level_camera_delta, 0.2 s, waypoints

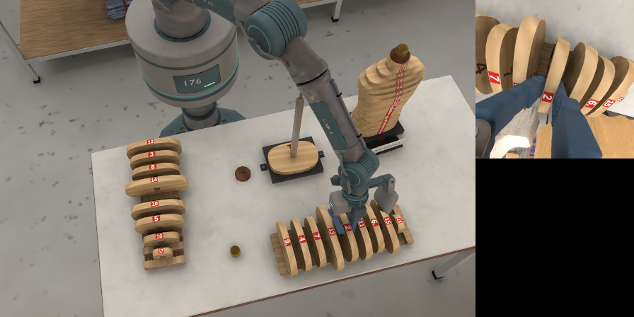R 258 1184 422, 5 97 -25, 97 1 23, 18. Base. Camera 1283, -4 88 48, 100 5 0

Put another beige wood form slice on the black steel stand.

R498500500500500500483 B500500500
